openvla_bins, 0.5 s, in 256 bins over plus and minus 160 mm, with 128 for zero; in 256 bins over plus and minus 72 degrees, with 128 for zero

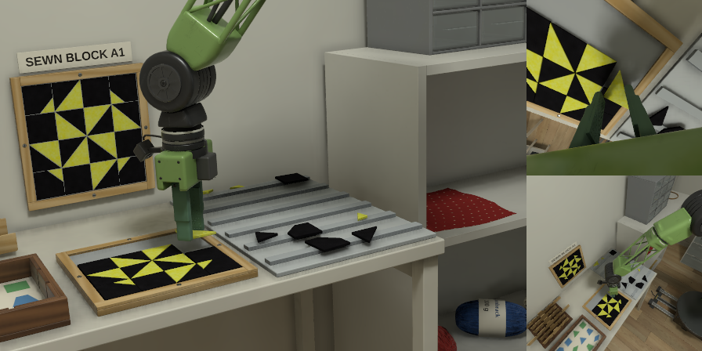R -110 92 1212, 5 96 26, 31 -27 91, 34. Base. Camera 442, -5 -96 -27

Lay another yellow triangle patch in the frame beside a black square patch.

124 134 131 128 128 128 71 128 128 128
